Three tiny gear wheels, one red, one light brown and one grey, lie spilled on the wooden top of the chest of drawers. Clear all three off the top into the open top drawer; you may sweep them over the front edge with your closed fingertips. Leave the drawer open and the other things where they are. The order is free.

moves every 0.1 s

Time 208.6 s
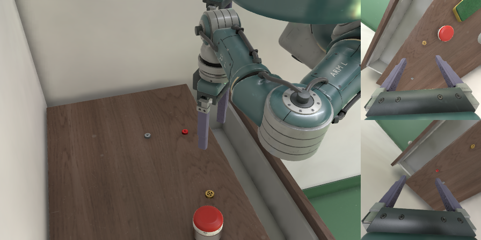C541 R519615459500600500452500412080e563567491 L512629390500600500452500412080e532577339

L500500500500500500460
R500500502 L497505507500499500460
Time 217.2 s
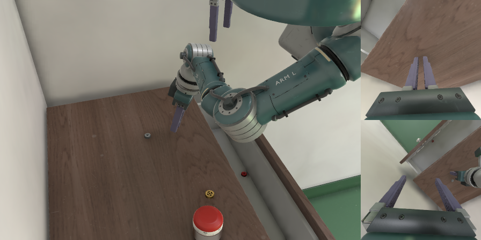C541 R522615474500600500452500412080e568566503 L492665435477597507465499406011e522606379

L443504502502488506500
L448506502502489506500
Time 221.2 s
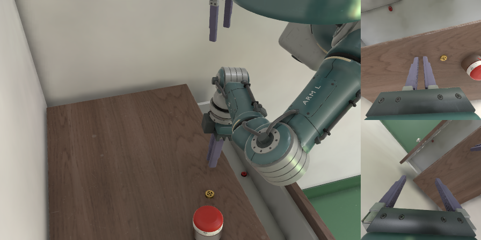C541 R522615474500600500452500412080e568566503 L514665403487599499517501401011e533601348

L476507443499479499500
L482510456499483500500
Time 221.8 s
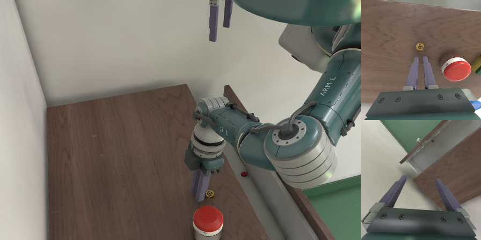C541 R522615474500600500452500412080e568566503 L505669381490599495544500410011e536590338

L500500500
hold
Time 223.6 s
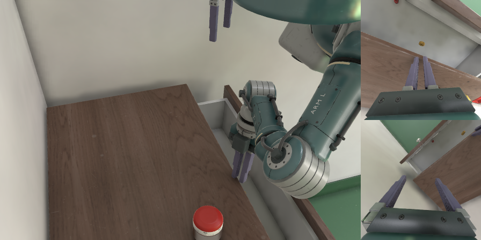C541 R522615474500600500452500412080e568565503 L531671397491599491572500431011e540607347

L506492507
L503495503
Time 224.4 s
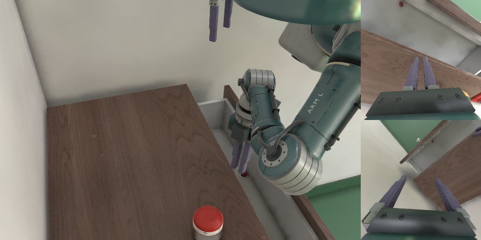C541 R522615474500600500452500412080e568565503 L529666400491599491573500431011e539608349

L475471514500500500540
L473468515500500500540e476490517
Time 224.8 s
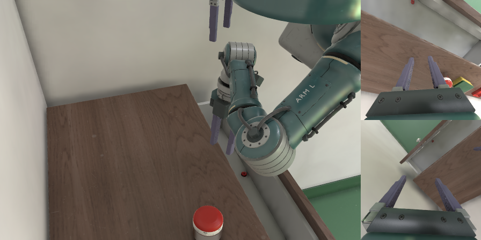C541 R522615474500600500452500412080e568565503 L518653406491599491573500431042e530604356

L474469514500500500540e476479516
L480476511500500500534e482481512
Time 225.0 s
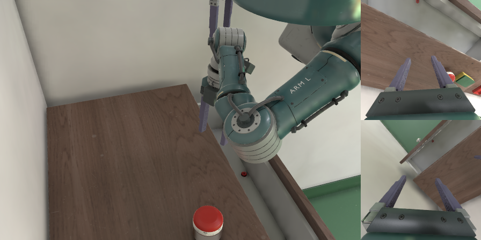C541 R522615474500600500452500412080e568565503 L513646409492599491572500431060e525600359

L485483508e487485508
L493492504e493490503
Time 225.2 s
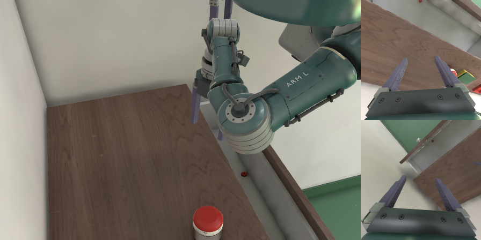C541 R522615474500600500452500412080e568566503 L511644410492599491572500431073e522597361

Le498497501
hold
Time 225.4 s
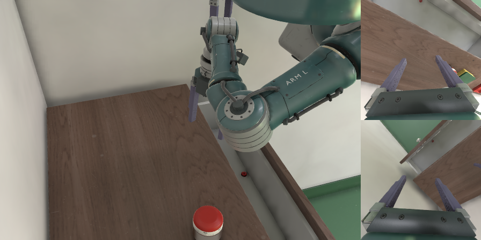C541 R522615474500600500452500412080e568565503 L511643410492599491572500431080e521596362

L500500500
hold
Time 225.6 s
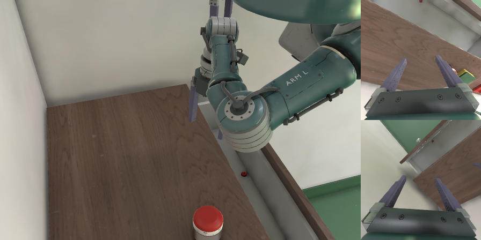C541 R522615474500600500452500412080e568565503 L511643410491599491572500431080e521596362

hold
hold
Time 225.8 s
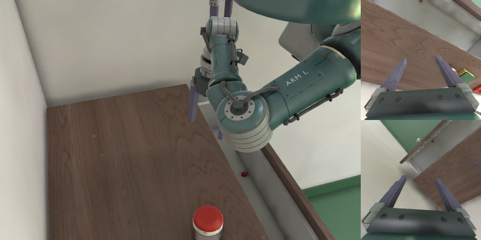C541 R522615474500600500452500412080e568565503 L511643410491599491572500431080e521596362

hold
hold
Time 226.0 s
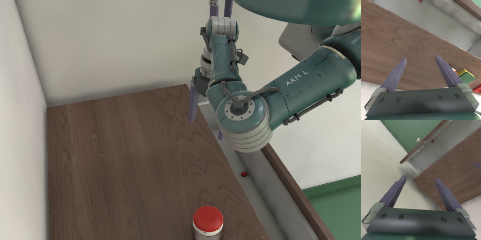C541 R522615474500600500452500412080e568565503 L511643410491599491572500431080e521596362

hold
hold
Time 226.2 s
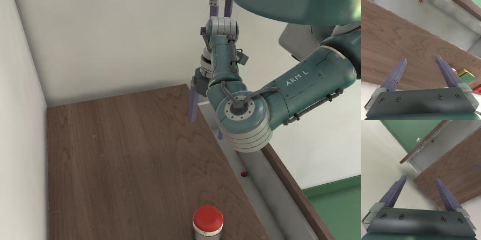C541 R522615474500600500452500412080e568565503 L511643410491599491572500431080e521596362

done
